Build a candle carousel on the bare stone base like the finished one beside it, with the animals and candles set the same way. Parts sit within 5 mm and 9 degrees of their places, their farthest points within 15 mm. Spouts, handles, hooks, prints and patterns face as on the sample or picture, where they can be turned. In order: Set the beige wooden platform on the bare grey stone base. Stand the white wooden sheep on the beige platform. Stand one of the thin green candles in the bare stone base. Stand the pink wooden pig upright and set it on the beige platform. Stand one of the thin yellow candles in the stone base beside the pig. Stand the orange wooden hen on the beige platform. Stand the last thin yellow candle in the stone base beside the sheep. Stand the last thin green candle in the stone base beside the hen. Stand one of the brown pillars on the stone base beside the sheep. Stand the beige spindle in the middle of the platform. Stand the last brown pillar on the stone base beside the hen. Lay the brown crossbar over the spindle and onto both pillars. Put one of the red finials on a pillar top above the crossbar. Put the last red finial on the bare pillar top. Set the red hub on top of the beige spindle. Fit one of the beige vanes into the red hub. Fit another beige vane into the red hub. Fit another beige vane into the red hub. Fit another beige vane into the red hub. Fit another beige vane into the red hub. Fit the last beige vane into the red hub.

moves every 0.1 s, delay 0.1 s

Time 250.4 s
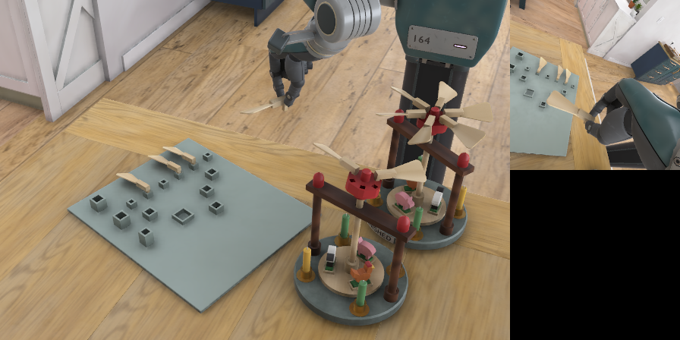C538 R511643479495600505444493583000t515536624i516557625m507545563r490542556l478541551e496578529

R532491463499481502500e542484476
R531493463499481502500e540489477
R531495463499481501500e535497478
R530497462499481501500e530503478
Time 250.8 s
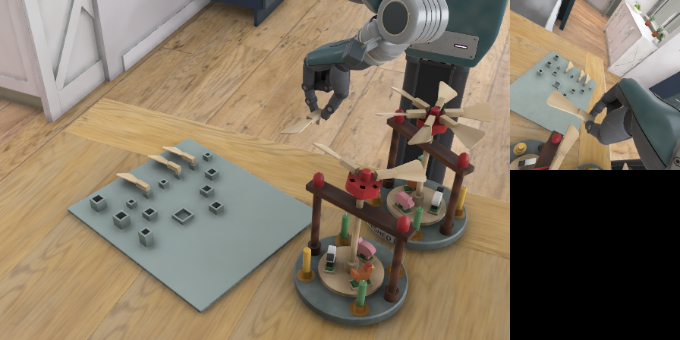C538 R524639462491600503423492563000t515536624i516557625m507545563r490542556l478541551e514572517

R530499462499481501500e529506478
R530503464498482501500
R526508469498484502500
R518514477499487501500
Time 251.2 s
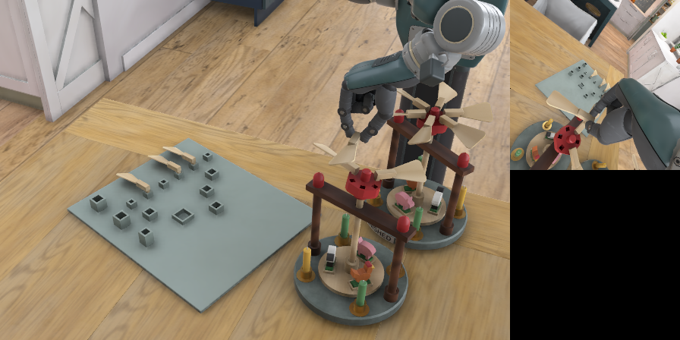C538 R537639446489599499409491540000t515536624i516557625m507545563r490542556l478541551e527575508

R508522487499492500500
R501525496e495513492
R498522500499499500500
R498515501
